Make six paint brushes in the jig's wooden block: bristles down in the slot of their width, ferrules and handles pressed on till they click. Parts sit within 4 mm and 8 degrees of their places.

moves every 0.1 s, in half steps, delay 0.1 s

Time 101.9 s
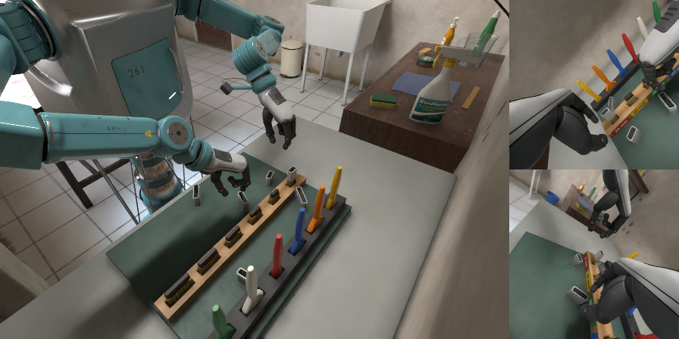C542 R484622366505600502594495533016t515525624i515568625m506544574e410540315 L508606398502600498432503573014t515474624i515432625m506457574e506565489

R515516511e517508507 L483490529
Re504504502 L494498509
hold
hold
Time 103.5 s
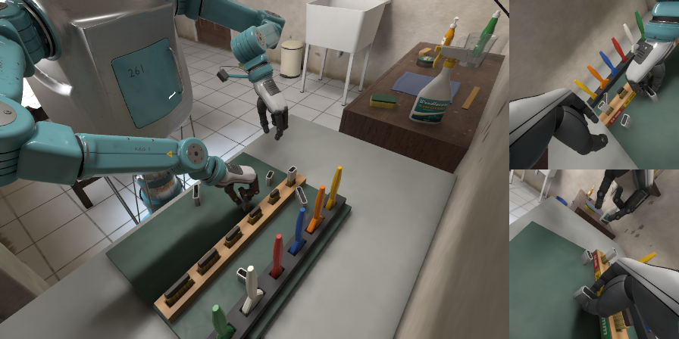C542 R487632368506600502593494537004t515534625i515561626m506544574e414548317 L506605402500600500435500576014t515474624i515432625m506457574e507564492

R500498500t501512496i502488496m500500497
R499482498500502500500t502516495i503485495
R498466494500506500500m500500497
R499462484500518500500t501516495i502486495m500500497
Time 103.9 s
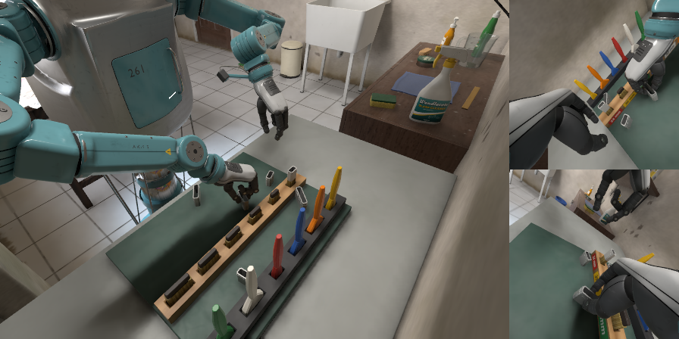C542 R486629367506600502594494535002t515535624i517559625m506544571e413546317 L506605402500600500435500576014t515474624i515432625m506457574e507564492

R496470473500528500500m500500497e475494488
R494476467502532499500m500500497e473500489
R495478465502536499500
R493480466501538502500m500500497
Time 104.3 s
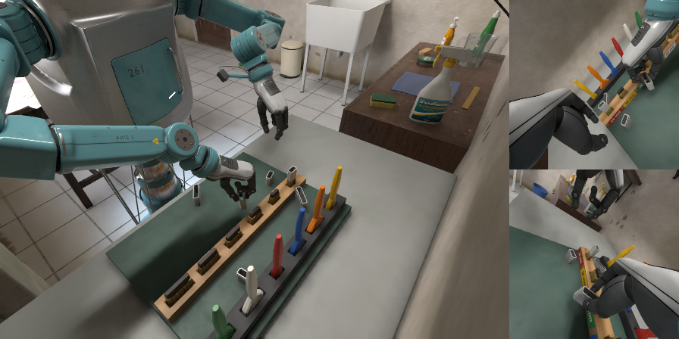C542 R485623361507600502599493512002t515535624i516559625m506544568e407546314 L506605402500600500435500576014t515474624i515432625m506457574e507564492

R493480466501536502500
R495480465500536500500m500500497
R495480465500538500500
R494480463500538500500t502516495m500501497
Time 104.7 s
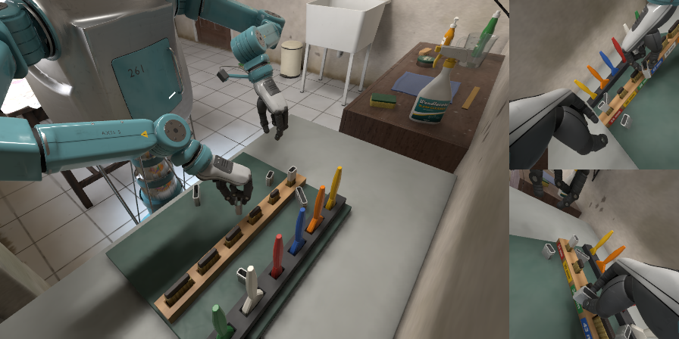C542 R484619353506600501599494485002t515535624i516559625m506544564e403547313 L506605402500600500435500576014t515474624i515432625m506457574e507564492

R493482466501536502500e496492498
R493484466500536503500
R495486465498536501500
R495490465500536500500
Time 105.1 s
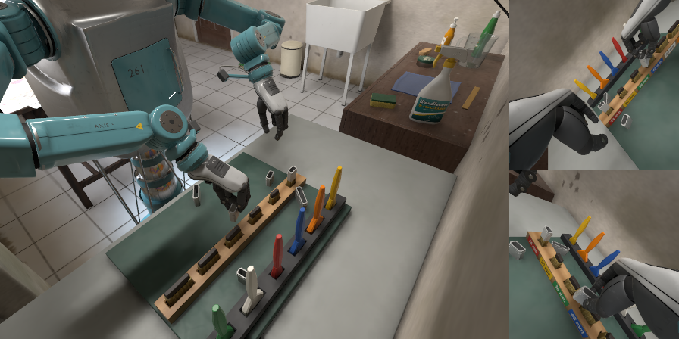C542 R483615346506600499591495459002t515535624i516559625m506545562e402546313 L506605402500600500435500576014t515474624i515432625m506457574e507564492

R493492466500536500500
R495494469501534502500
R496498473501528502500
R497512482500518500500
